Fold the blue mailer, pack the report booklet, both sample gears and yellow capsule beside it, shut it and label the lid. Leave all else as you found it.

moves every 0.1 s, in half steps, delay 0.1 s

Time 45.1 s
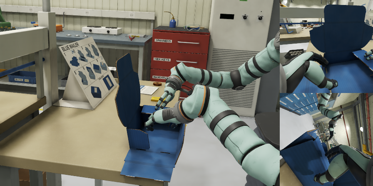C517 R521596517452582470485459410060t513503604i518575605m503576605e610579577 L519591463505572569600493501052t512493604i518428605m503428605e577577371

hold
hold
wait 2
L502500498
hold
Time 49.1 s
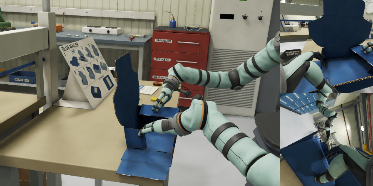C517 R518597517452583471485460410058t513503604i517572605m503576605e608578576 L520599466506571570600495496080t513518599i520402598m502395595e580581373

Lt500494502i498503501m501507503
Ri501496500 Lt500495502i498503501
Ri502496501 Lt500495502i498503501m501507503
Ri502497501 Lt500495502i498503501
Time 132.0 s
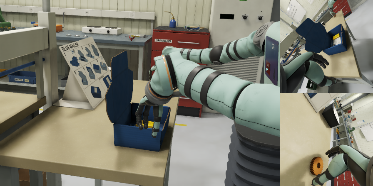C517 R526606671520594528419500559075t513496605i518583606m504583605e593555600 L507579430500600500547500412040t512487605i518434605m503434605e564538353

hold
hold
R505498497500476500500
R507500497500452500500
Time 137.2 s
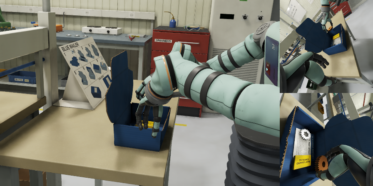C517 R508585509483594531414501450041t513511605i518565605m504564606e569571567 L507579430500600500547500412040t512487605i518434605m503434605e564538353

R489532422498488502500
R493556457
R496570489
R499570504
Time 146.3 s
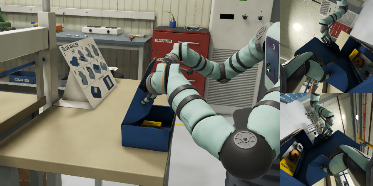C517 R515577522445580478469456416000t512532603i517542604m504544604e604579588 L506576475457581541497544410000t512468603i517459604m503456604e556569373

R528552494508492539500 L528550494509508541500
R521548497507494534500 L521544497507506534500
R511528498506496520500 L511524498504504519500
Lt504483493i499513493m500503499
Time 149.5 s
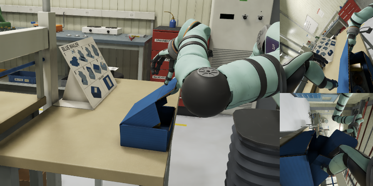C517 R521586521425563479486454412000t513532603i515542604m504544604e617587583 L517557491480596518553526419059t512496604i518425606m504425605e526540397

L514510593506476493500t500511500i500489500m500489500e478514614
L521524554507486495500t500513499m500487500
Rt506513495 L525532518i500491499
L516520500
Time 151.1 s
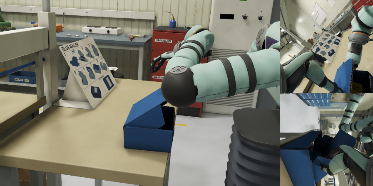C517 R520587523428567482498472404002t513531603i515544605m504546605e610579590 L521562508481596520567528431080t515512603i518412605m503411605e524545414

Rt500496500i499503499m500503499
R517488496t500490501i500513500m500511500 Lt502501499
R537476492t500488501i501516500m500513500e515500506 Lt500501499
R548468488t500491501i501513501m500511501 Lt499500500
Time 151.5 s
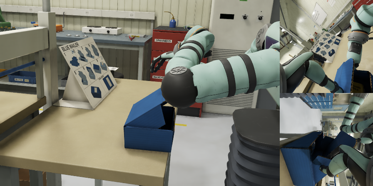C517 R523586522428568482499473404014t513525603i514551604m504553605e612578591 L521562508481596520567528431080t516512603i518412605m503411605e524545414

R550464487i502507501 L503500497t501500500
R552464487i502503501m499503501 Lt502499500
R552466489t500499500i502501500m499502500
R537476492
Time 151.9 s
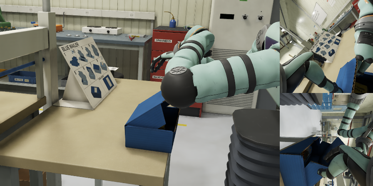C517 R534579520428568482498473404031t512518604i516561605m504561606e618576594 L521562508481596520567528431080t515512603i518412605m503411605e524545413

R515488495 Lt501500500
Rm500499500 Lt499500500
hold
Lt500499500
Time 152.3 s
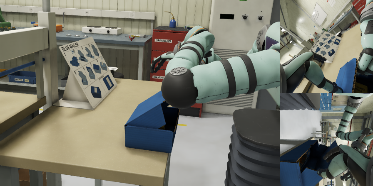C517 R537577519429568482498473404031t512518604i517561605m503562605e618575595 L521562508481596520567528431080t515511602i518412605m503411605e524545413

R517498516 L509498496
R537498543500502498500m500499500e562470524 L518500494500502500500
R541498565495508485500t500504500i500496500m500495500e569452532 L526504494
R526496576485518466500 L528504492500502500500t502501499
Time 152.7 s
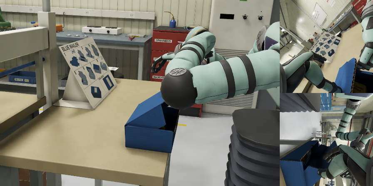C517 R542577526430570483496473404031t512518604i517561605m503561605e629569600 L523563507481596520566528430080t514509603i518412605m503411605e524546413

R492502572481524457500m500495500 L520502492500502500500t500501499
R455510564481522457500t500504500i500496500m500495500 Lt502502499
R423518550484518463500t500509500i500496500m500495500 Lt499501499
R403524537487514475500t500503500m500495500 Lt502502500
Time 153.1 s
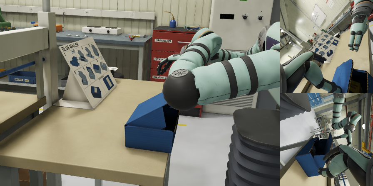C517 R538579541452586481472465411020t513522604i517556605m503555605e624560604 L527564506481596520566528430080t515509602i518412605m503411605e525547413

R394526525491512484500t500503500i501496500m500496500 L505504497503500503500t497501499
R392528514493510484500t500503500i501496500m500497500 L514510493508500508500t501501500
R394528498493508484500i500496500 L519516490512500511500
R392528479495506485500t500503499i500499499m500498499 L521516490514500511500t501500500
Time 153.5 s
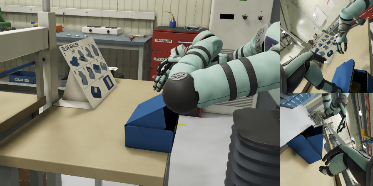C517 R514586547464590477460463416011t513527604i518551605m503550605e603564599 L528566506478594524564533431080t515510602i518412605m503411605e526551411

R400528463497500485500t501509497i499494498m500496498 L518518492512500511500t498500500
R413526449497496487500t500501500i500499500m500499500 L518518492512500511500t502500499
R437522434494490490500t501507498i500495499m500498499 L518518492514500511500t501500500
R467516419493482494500t501511496i500493498m501496499 L516518491513500513500t500500499
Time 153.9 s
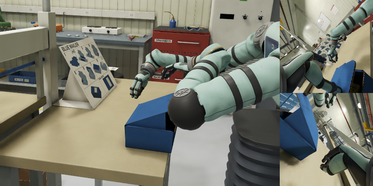C517 R494593538476593472457464417002t513532603i517548604m503547605e581566586 L531570505470590532561544435080t515509602i518412605m503411605e530559408

R484512410493478496500t502516494i499490496m501495498 L516520491513500513500t502500500
R486512409493476496500t499494502i500504501m500503501 L516522491514500511500t501499500
R492512416492476498500i500504502 L514522493512500511500t500498501
R500510428492480498500 L514522493511500513500t502498501
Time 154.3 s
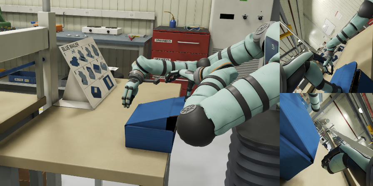C517 R489597519485592463470460413000t513536602i517547604m504546604e570568572 L534574503462583541557556440080t516508602i518412605m503411605e535567403

R510508447496482499500 L514520493513500513500t500498501
R518504467500486500500t500498501 L513520495514500511500t501499500e517516479
R518500484500492500500 L511516496510500509500t500500499
R512498494 Lt501501500
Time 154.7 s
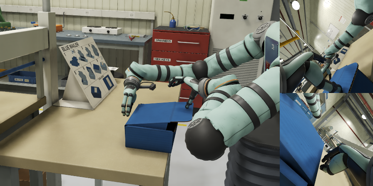C517 R492599508491591459481458411007t512530604i518549606m503549605e567569568 L537579502455575548551566445080t516506603i518412605m503411605e539571400

R504498499 Lt499501500
L502498500t501501500
hold
R502496498500498500500 Lt500501500
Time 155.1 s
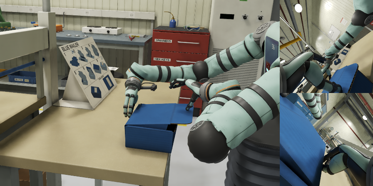C517 R492599508491591459481458411007t512529605i518549606m503549605e568569567 L537579502454574549551567446080t516506603i518412605m503411605e540571399

Lt501501500
R502496500500500500500 Lt499501500
Lt501501500
hold
Lt499501500
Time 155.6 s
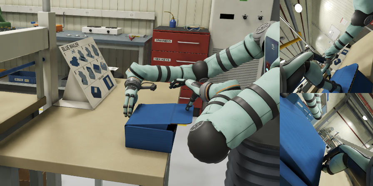C517 R492599508491591459482458411007t512529605i518549606m503549605e567569567 L537579502454574549551567446080t516505603i518412605m503411605e540571399

Lt501501499
hold
Lt499501499
Lt501501500
Lt500501500
Lt499501500
Lt501501500
Lt500501500
hold
Lt499501499
Lt497501499
Lt500501499
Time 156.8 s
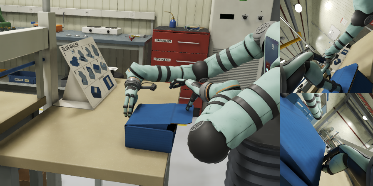C517 R492599508491591459482458411007t512529605i518549606m503549605e567569567 L537579502454574549551567446080t516505603i518412605m503411605e540571399

Lt500501500
hold
Lt498501500
Lt502501500
Lt501501500
hold
Lt500501500
Lt498501499
Lt501501500
hold
Lt501501500
Lt500501500
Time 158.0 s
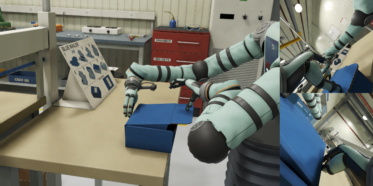C517 R492599508491591459482458411007t512529605i518549606m503549605e567569567 L537579502454574549551567446080t516506603i518412605m503411605e540571399

Lt499501499
Lt502501500
Lt501501500
Lt500501500
Lt501501500
Lt501501499
Lt500501499
hold
Lt501501500
Lt500501500
Lt499500500
Lt501501500
Lt500501500
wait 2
Lt497500499
Lt500501499
hold
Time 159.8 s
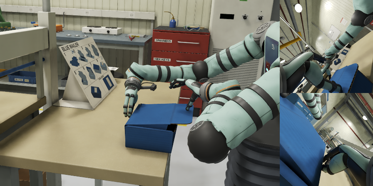C517 R492599508491591459482458411007t512529605i518549606m503549605e567569567 L537579502454574549551567446080t515505603i518412605m503411605e540571399

Lt499504501
Lt497504501
Lt494504499
Lt500504498
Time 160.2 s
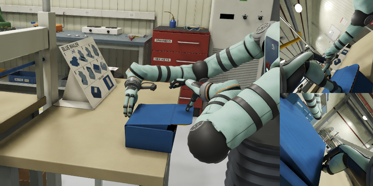C517 R492599508491591459482458411007t512529605i518549606m503549605e567569567 L537579502454574549551567446080t513508604i518412605m503411605e540571399

R507496497 L504506499502500502500t500504498
R521498497500502500500 L512524494505502505500t501504498
R527498498500504500500 L518538492507502506500t503503499
R519496498 L518542494507502506500t504502499e518516486
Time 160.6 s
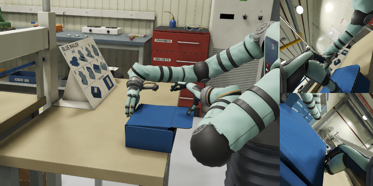C517 R495599508491591459480458411007t512529605i517549606m503549605e570570570 L539584501453571552548570447080t514512602i518412605m503411605e543574397

L513542495505502505500t500500499e512510491
L504546499e512510494
L496546501e511510498
L493548503t494496502e509508498
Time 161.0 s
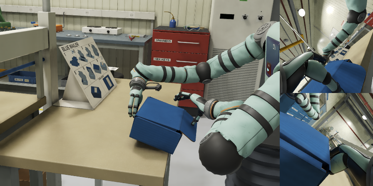C517 R496599508491591459480458411007t512529605i518549606m503549605e571571570 L541593500452570553547571448080t518514600i518412605m503411605e545576396

L489532504t494494502
L480498506t493492503
R500498500 L472472506t491489503
L470460507t490488503
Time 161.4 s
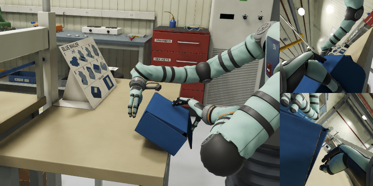C517 R496599508491591459480458411007t512529605i518549606m503549605e570571570 L539594501453570553548571448080t519516601i518412605m504410605e545575396

L472458508t491489502e476474505
L472458506t496493501e474472506
L470462507t496496500e477472503
L463472508t498497500e479472503
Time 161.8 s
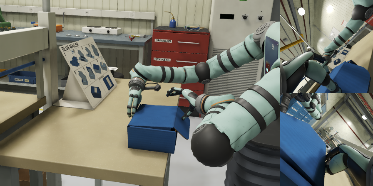C517 R496599508491591459480458412007t512529605i517549606m503549605e570571570 L533586503453570553547571448080t514509602i518412605m504410605e540570396

L463484510496500499500t496497500e478470507
L473498512483500486500t498498500e471466518
L483506512473500475500t498498500e467460527
L487510513469500472500t501499500
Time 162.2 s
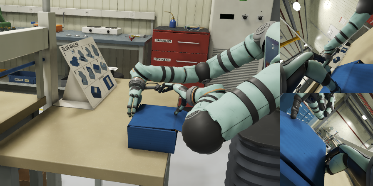C517 R496599508491591459480458412007t512529605i517549606m503549605e570571570 L527585505460580544554560441080t513507602i518412605m504410605e534563400

Ri501500499 L489512514467502472500t497498500
L491512512467502472500
L494514509467500472500t500499501
L501516506467500472500t497499500
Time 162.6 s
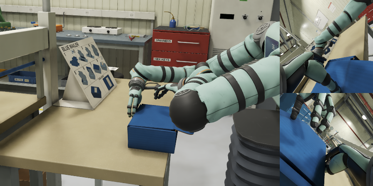C517 R496599508491591459480458412007t512529605i518549605m503549605e570571570 L525589506480595522564530429080t513507602i518412605m504410605e528554408

L507516504467502472500t498499500e479456540
Ri501501501 L518518500471502475500t499500500e483464537
L521514497478500481500t498501500
Ri500500501 L513506497490500490500t499501500
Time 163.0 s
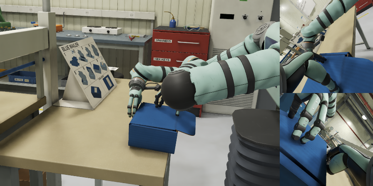C517 R496599508491591459480458412007t512529605i519550605m503549605e571571570 L528593506499600501567502426080t511506603i518412605m503409605e524546416

Lt501500500
Ri499500500 Lt501503501
Ri499500500 Lt501504501m501504502
Lt501505500m501505501
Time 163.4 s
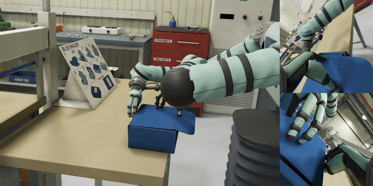C517 R496599508491591459480458411007t512529605i518549605m503549605e571571570 L529593506499600501567501426080t511508604i518412605m503407604e524546416

Lt499503499
R502498502 Lt501503499m501506501
Lt501501500m501507502
hold
